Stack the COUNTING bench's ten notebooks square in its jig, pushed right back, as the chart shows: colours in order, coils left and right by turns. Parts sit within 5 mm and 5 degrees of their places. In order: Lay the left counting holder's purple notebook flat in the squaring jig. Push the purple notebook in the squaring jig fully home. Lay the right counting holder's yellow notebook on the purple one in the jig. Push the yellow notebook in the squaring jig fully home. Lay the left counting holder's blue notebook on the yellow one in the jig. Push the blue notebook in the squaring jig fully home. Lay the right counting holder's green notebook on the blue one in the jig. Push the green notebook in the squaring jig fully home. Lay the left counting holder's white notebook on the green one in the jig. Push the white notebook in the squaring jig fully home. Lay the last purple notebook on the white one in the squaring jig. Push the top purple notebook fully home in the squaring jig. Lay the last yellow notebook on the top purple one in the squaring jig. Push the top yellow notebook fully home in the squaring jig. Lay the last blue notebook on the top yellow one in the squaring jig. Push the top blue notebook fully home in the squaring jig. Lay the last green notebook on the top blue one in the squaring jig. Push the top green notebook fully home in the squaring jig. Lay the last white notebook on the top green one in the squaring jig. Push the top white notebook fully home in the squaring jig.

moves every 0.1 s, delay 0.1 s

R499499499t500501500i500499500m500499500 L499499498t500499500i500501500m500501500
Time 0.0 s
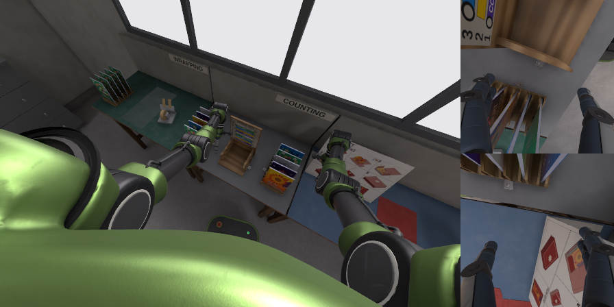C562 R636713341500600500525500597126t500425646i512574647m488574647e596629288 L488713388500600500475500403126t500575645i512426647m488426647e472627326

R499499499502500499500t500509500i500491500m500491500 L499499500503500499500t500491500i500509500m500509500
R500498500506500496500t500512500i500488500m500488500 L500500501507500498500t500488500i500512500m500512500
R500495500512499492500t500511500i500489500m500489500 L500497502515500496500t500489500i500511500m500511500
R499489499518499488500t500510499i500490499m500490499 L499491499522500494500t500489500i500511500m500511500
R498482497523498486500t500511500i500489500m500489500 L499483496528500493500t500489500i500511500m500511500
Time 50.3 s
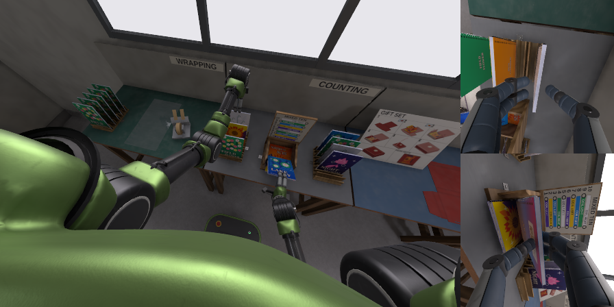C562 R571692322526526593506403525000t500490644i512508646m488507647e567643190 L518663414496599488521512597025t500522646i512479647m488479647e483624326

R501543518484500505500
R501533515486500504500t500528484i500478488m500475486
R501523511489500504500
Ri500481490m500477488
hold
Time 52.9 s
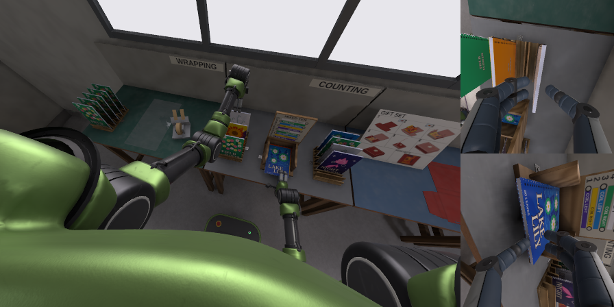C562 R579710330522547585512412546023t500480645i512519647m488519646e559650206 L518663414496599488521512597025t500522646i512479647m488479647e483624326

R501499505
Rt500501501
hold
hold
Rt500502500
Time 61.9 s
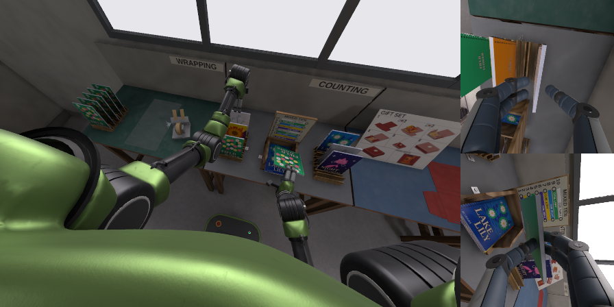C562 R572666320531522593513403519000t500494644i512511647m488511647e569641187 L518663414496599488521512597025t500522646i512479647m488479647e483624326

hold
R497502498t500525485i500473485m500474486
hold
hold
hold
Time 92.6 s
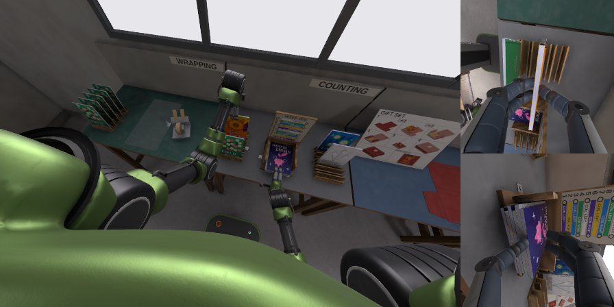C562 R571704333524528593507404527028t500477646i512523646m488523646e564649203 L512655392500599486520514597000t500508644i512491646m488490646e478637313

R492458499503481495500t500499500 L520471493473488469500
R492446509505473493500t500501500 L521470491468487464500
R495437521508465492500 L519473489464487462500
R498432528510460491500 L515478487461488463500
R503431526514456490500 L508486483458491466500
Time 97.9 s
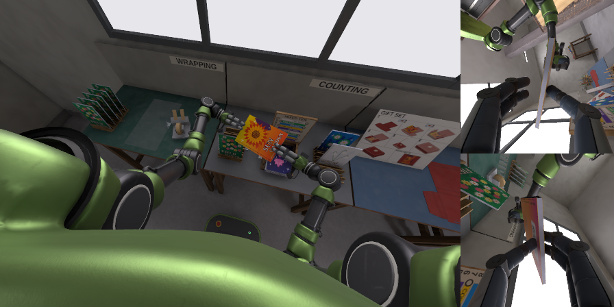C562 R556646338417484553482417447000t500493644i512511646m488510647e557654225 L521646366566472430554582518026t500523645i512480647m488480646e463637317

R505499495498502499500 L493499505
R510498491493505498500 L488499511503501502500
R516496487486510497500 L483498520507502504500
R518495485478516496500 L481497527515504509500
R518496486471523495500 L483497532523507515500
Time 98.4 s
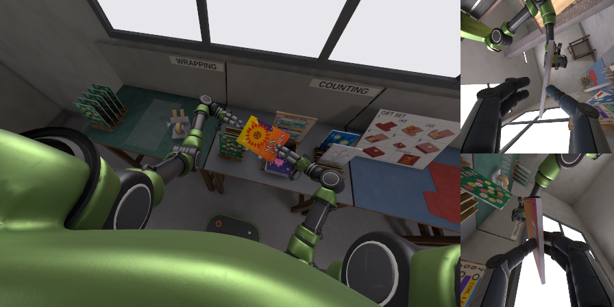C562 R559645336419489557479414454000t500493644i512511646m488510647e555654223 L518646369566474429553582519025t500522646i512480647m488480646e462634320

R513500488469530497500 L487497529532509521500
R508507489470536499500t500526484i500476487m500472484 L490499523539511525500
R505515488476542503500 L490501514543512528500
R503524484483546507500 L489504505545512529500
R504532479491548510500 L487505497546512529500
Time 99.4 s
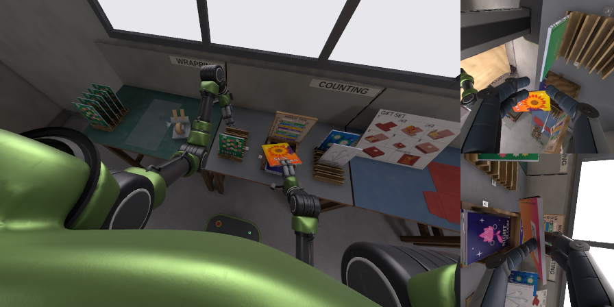C562 R568663324503522597491403523000t500493644i512511646m488510647e559642188 L508652378526581448521548585025t500522646i512480647m488480646e470636317

R505520487503517506500 L499517478533508520500
R502511492 L500522481523506514500
Rt500525485 L499523486514504509500
L499520492
L499514496503501502500
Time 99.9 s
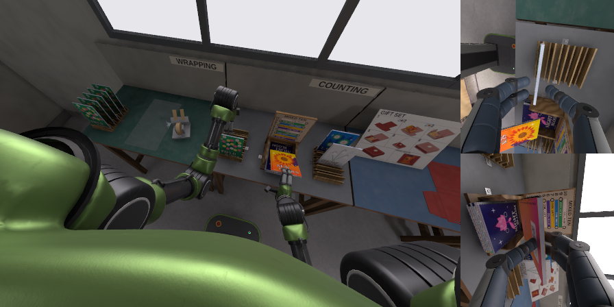C562 R570671319524521595505402520000t500493644i512511646m488510647e569639184 L506659372499599485522515596025t500522646i512480647m488480646e471647297

R500500500500500500500 L500508498
hold
R500499499
hold
hold
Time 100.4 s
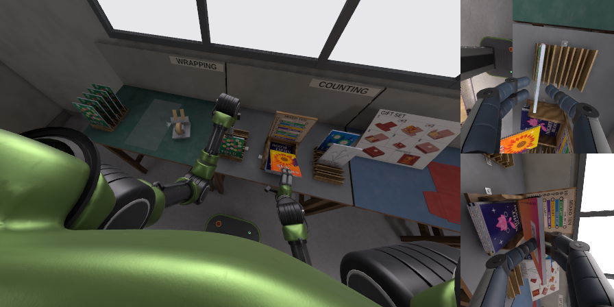C562 R571672319525521595505402520000t500493644i512511646m488510647e569640184 L506663371497599488523513597025t500522646i512480647m488480646e471648293

hold
hold
R499499500
hold
hold
R499499499t500525486i500475486m500471483
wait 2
R499504500500501499500
R499511501500502499500
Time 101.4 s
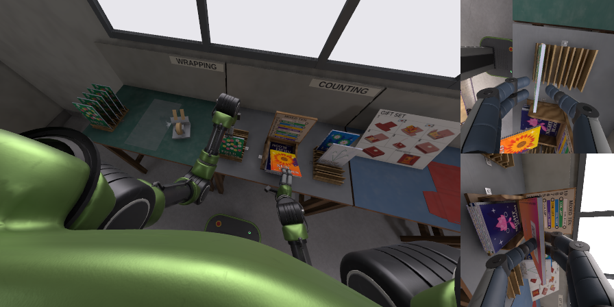C562 R571671319525521595505402520000t500493644i512511646m488510647e569640184 L506663371497599488523512597025t500522646i512480647m488480646e471648293

R500525503500502499500
R501536505
R501545508499501500500
R501548511
R501547514497500501500
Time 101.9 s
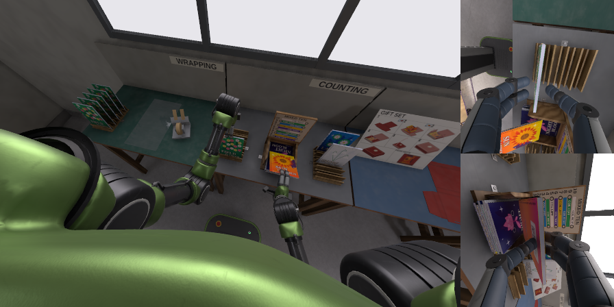C562 R571681321527521594505402521000t500493644i512511646m488510647e569641187 L506663371497599488523512597025t500522646i512480647m488480646e471648293

R501545516497500501500
R501540516496500502500
R501535515496500502500
R501526512
R501518509497500501500t500527484i500478488m500474485
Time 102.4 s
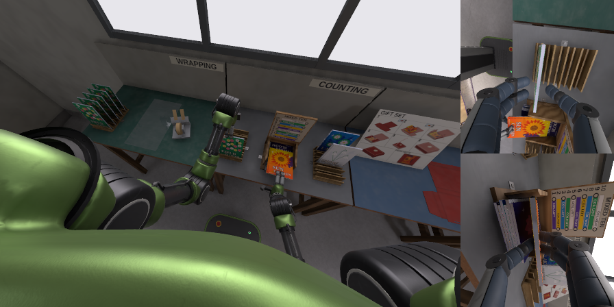C562 R571698327527525593506403524000t500491645i512509645m488508646e566646196 L506663371497599488523512597025t500522646i512480647m488480646e471648293

R500510505
hold
hold
hold
Rt500529483i500480489m500475486
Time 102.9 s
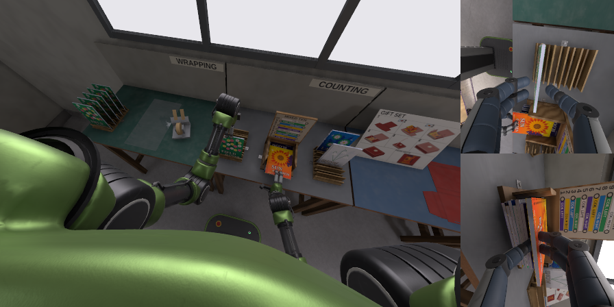C562 R572703329526528592507404527000t500490646i512508644m488508645e565648200 L506663371497599488523513597025t500522646i512480647m488480646e471648293

hold
R500500500t500522488i500485492m500481490
R500505502t500508497i500495498m500493497
R501509504t500499500i500501500m500501500
R500511504t500498500i500502500m500502500
R500511502t500498499i500503500m500503500
R499507498500499501500t500497499i500504500m500504500
R500504493500498501500t500491499i500509501m500509501
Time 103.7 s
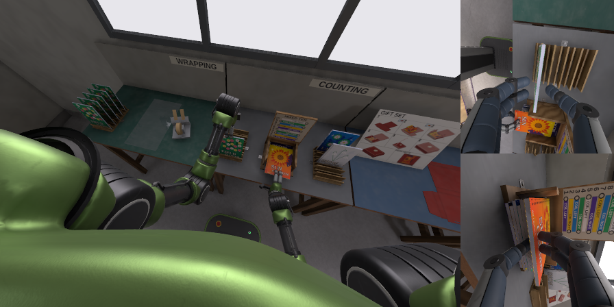C562 R572706331526528592507404527006t500487647i512510645m488509645e565648201 L506663371497599488523513597025t500522646i512480647m488480646e471648293

R502501483t500491499i500507501m500507501
R506498474t500494500i500505502m500506501
R510493472500499500500t500499500
R514487477i500501501
R514486491t500502500i500501500
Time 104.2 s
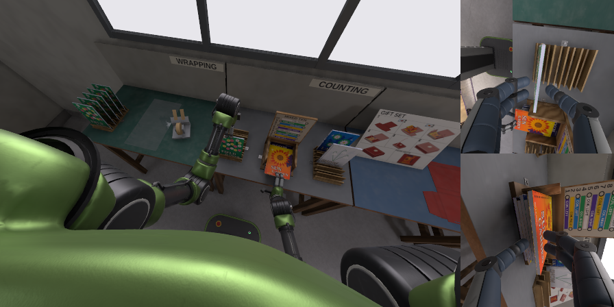C562 R573707325524528593507404527023t500478646i512518646m488518646e563646196 L506663371497599488523512597025t500522646i512480647m488480646e471648293

R511489506
R509493520
R508496527
R507498525
R505499519
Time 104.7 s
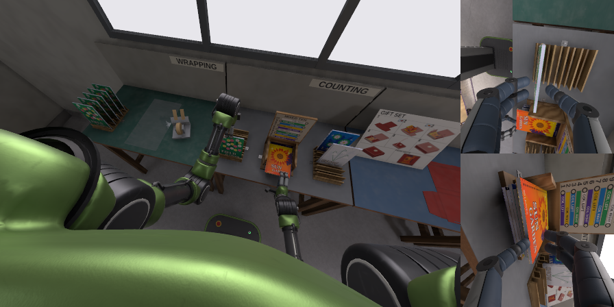C562 R578703327524528593507404527022t500480646i512519646m488519646e559647197 L506663371497599488523513597025t500522646i512480647m488480646e471648294

hold
hold
hold
hold
hold
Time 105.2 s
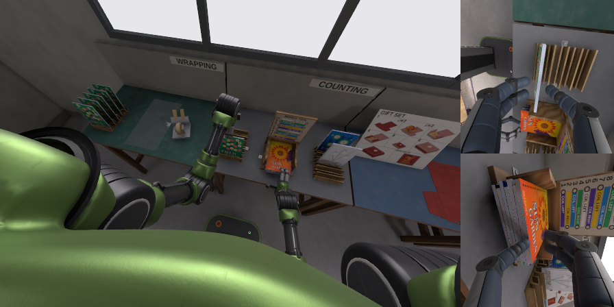C562 R579703331524528593507404528022t500480645i512519646m488519646e559648201 L506663371497599488523512597025t500522646i512480647m488480646e471648294

R499497499t500498500i500501500m500502500
R500495496502502500500
R504488492502506503500
R510481490503513508500i500501500
R521471495504523514500
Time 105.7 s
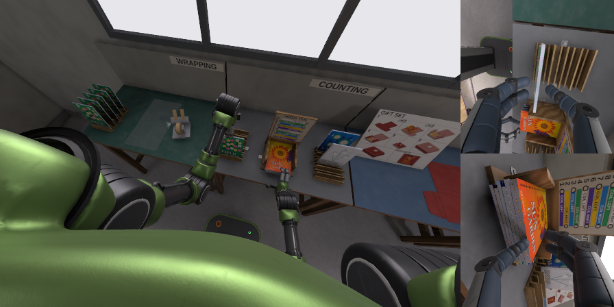C562 R579702330526528593508404527025t500478645i512520647m488520646e559648200 L506663371497599488523513597025t500522646i512480647m488480646e471648293

R533463505506532520500
R543459517507540525500
R550457527508545527500
R554459534508547529500
R555460538508548529500
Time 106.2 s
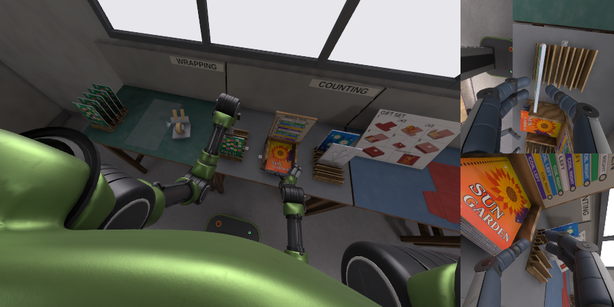C562 R593689333554532578541409509026t500478645i512520647m488520646e558650206 L506663371497599488523512597025t500522646i512480647m488480646e471648294

R556461539508548529500
R556462539508549529500
R556462539508549529500
R557463539508549529500
R556464538508548529500
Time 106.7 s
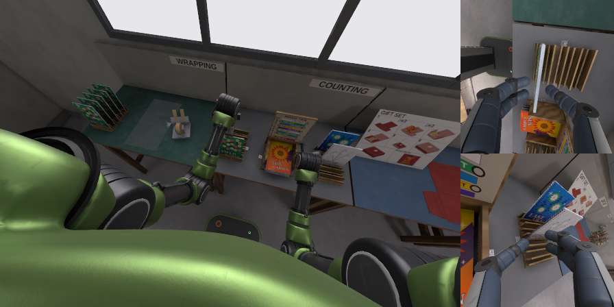C562 R615675347576552539564432465026t500478645i512520647m488520646e563655238 L506663371497599488523512597025t500522646i512480647m488480646e471648293

R557465537509548529500
R556468536509548530500
R557471535509548530500
R556475533509548531500
R556478532509547530500
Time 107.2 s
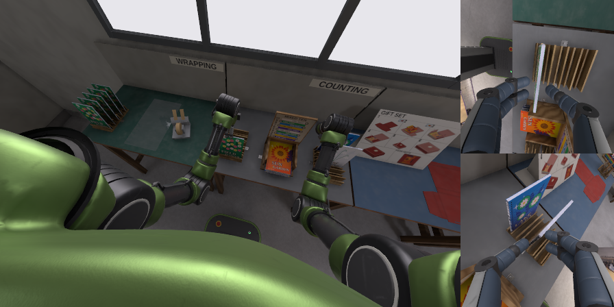C562 R637664361562579499547462420026t500478645i512520647m488520646e579645273 L506663371497599488523512597025t500522646i512480647m488480646e470648293

R555481530510547530500
R553483527510546530500
R548489522510543528500
R541496517509538524500
R529506511507529518500
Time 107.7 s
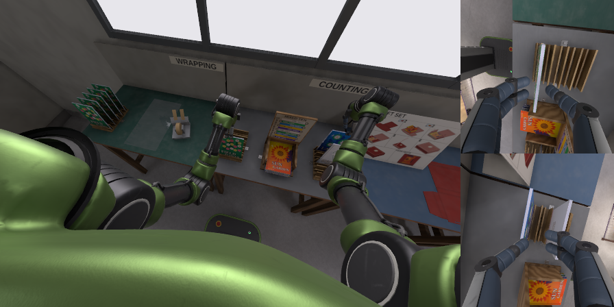C562 R657657372518597484500483401026t500478645i512520647m488520646e601622293 L506663370497599488523512597025t500522646i512480647m488480646e470648292

R519514506505520512500
R509517501
R503515499502505503500
R500510498
hold
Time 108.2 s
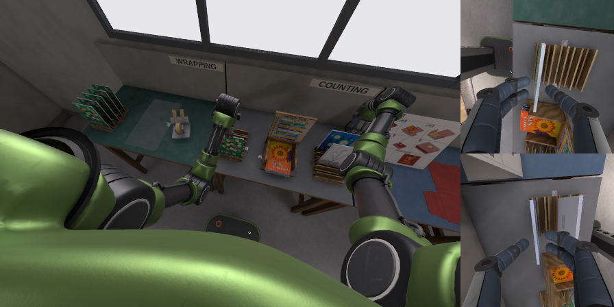C562 R665662375497599487475487404026t500478645i512520647m488520646e610612297 L506663370497599488523512597025t500522646i512480647m488480646e470648292

hold
hold
R498499499
hold
hold
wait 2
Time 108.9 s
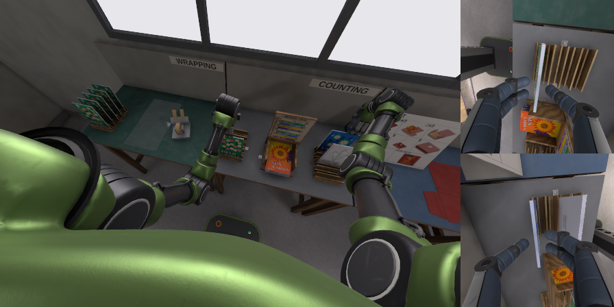C562 R665663375497599488475488404026t500478645i512520647m488520646e610612296 L506663370497599488523513597025t500522646i512480647m488480646e470648292

R498498499
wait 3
R497508499t500505500i500495500m500496500
R496518499
R495524499501499501500i500495500m500496500
R496523498t500505500i500495500m500496500
R497517498t500505500i500495500m500496500
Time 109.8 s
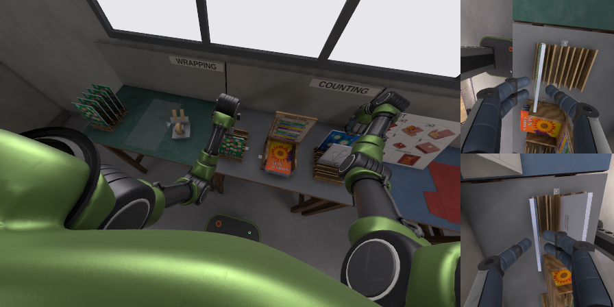C562 R664668375496599488475488404017t500482645i512516647m488517646e609613296 L506663370497599488523512597025t500522646i512480647m488480646e470648292

R498511498500500500500t500505500i500495500m500496500
R498506498t500505500i500495500m500496500
R498503499t500505500i500495500m500496500
R498503499t500505500i500495500m500495500
Rt500499500i500500499m500495500
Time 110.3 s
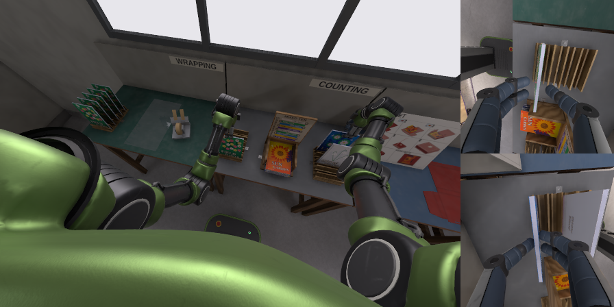C562 R664673375496599489475488404005t500489646i512510647m488512646e609614295 L506663370497599488523512597025t500522646i512480647m488480646e470648292

Rt500502499i500497499m500499500
R499498499t500513493i500489495m500492496
R499491499t500525486i500480491m500483491
R498482498t500531480i500474486m500477487
R495466498501497499500
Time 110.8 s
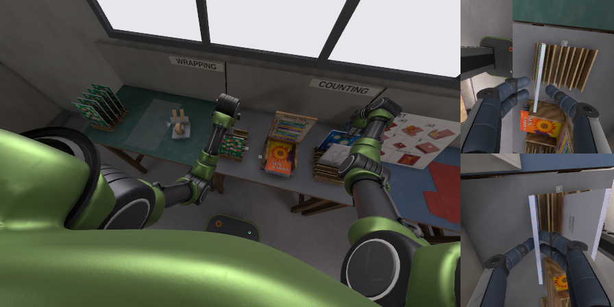C562 R664673375496599488475488404002t500491645i512509647m488509646e609614296 L506663370497599488523513597025t500522646i512480647m488480646e470648292

R489454496502493498500t500529482
R476447492504484495500
R462448486506474491500t500528482
R445459479508462487500
R433472472509453483500
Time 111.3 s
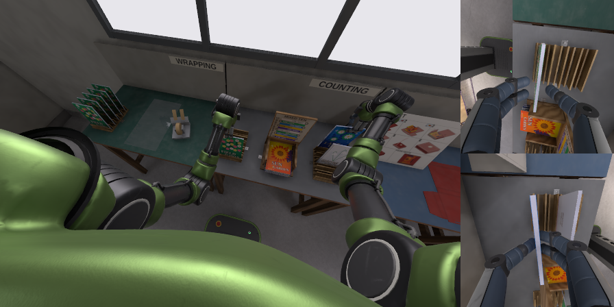C562 R659658374501600492488492401000t500492644i512509647m488509646e605620292 L506663370497599488523513597025t500522646i512480647m488480646e470648292

R426485465509448479500
R426494457509446476500
R428501449507446473500
R432505442506446470500
R437508436503448467500
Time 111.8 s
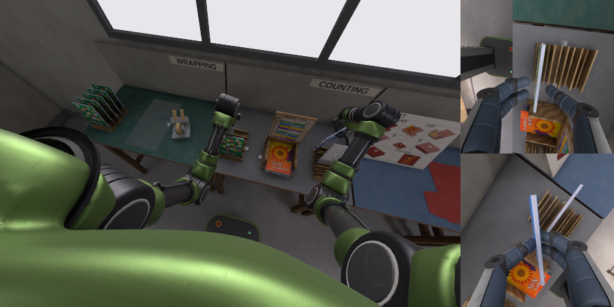C562 R634651361528595514550498413000t500492644i512509647m488509646e587641275 L506663370497599488523513597025t500522646i512480647m488480646e470648292

R440509433501450464500
R443510432499454460500
R444510434498456457500
R445510441497458455500t500527484m500477487
R445509448497460454500
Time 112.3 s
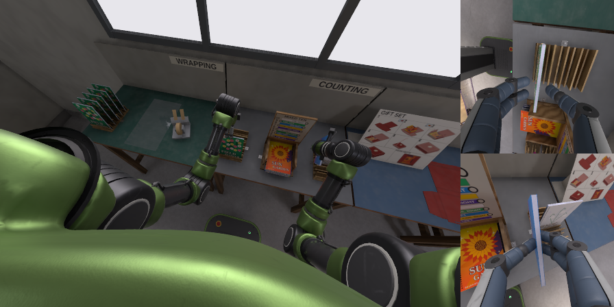C562 R612654337552574543584464460000t500492644i512509647m488509646e565654241 L506663371497599488523513597025t500522646i512480647m488480646e470648293

R445510459498460453500
R444513467500459454500
R443517476500457455500
R443522481500456457500
R446528486500458461500
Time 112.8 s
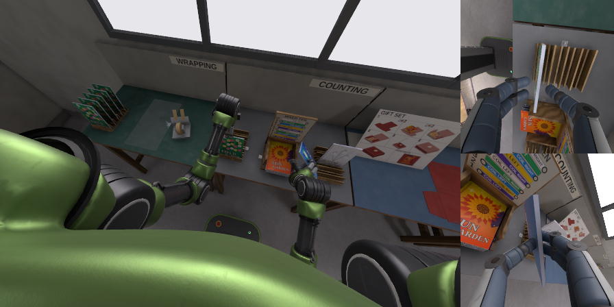C562 R591659323556540573556417502000t500492644i512509647m488509646e558648201 L506663371497599488523513597025t500522646i512480647m488480646e471648293

R451531489500462466500
R461529491499470475500t500526485i500473485m500476487
R472523493499478482500
R484514496
hold
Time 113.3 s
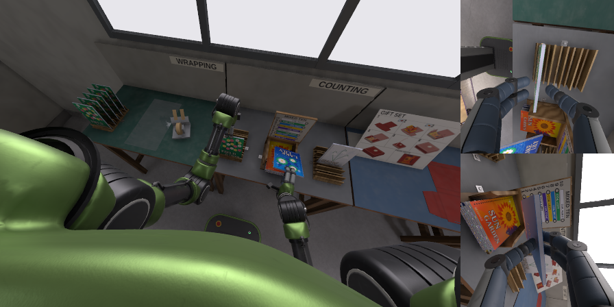C562 R572669319529521593510402519000t500492644i512509647m488510646e568640185 L506663371497599488523513597025t500522646i512480647m488480646e471648294

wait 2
R499499499
hold
R499500499
R500504499
R501511500500499500500t500525486m500475486
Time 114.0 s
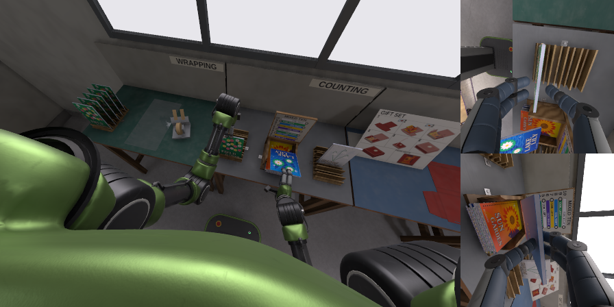C562 R570671319525521595505402520000t500492644i512509647m488510646e569640184 L506663371497599488523513597025t500522646i512480647m488480646e471648293

R502523502
R502535504
R503543508
R504547511499500500500
R506546514497500501500
